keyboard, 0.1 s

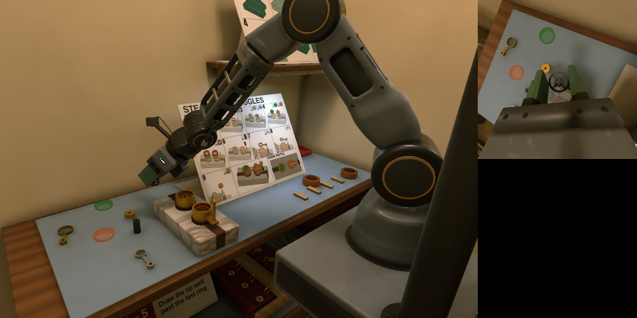R -215 325 708, -70 70 16, 28 6 96, 36. Base. Camera 1291, 1 36 93, 100 -3 0

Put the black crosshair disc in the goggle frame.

> d20 r9 s18 q6 x4
